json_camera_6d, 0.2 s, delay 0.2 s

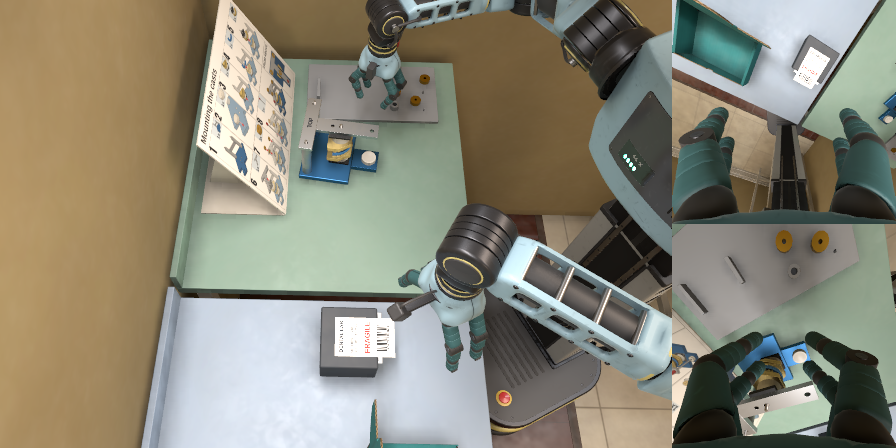R 90 -295 1286, -3 48 87, 87 44 -21, 43, tips 19 -30 131, 19 30 131, -19 30 131, -19 -30 131. L 143 126 790, -2 47 88, -43 -80 42, 112, tips 19 66 131, 19 -66 131, -19 -66 131, -19 66 131. Camera 1139, 2 -47 -88
{"right": {"position": [0.090, -0.295, 1.286], "rotation": [0.485, -0.757, 0.437, 0.874, 0.438, -0.210], "gripper": 0.043, "thumb": [0.019, -0.030, 0.131], "index": [0.019, 0.030, 0.131], "middle": [-0.019, 0.030, 0.131], "ring": [-0.019, -0.030, 0.131]}, "left": {"position": [0.143, 0.126, 0.790], "rotation": [-0.900, 0.377, -0.218, -0.435, -0.798, 0.416], "gripper": 0.112, "thumb": [0.019, 0.066, 0.131], "index": [0.019, -0.066, 0.131], "middle": [-0.019, -0.066, 0.131], "ring": [-0.019, 0.066, 0.131]}}

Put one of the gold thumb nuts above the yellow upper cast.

{"right": {"position": [0.171, -0.345, 1.350], "rotation": [-0.400, -0.812, 0.426, 0.916, -0.343, 0.205], "gripper": 0.043, "thumb": [0.019, -0.030, 0.131], "index": [0.019, 0.030, 0.131], "middle": [-0.019, 0.030, 0.131], "ring": [-0.019, -0.030, 0.132]}, "left": {"position": [0.143, 0.126, 0.790], "rotation": [-0.900, 0.377, -0.219, -0.436, -0.798, 0.416], "gripper": 0.112, "thumb": [0.019, 0.066, 0.131], "index": [0.019, -0.066, 0.131], "middle": [-0.019, -0.066, 0.131], "ring": [-0.019, 0.066, 0.131]}}
